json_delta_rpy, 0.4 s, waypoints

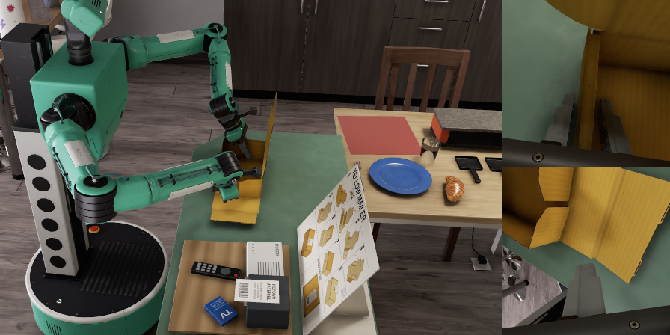R 551 -249 114, -11 53 -84, 43 -73 -52, 0. L 597 109 28, 50 -3 -87, -5 -100 0, 26. Base. Camera 731 -1631 1208, -6 81 -58, 99 10 4

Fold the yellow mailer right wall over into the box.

{"right": {"position": {"x": -2.6, "y": -37.7, "z": -32.5}, "rotation": {"roll": 5.8, "pitch": 6.6, "yaw": -15.3}}, "left": {"position": {"x": 2.1, "y": 1.5, "z": -10.5}, "rotation": {"roll": 0.0, "pitch": -1.3, "yaw": 0.0}}, "base": {"forward": 0.1, "left": 0.1, "turn_left": 0.0}}
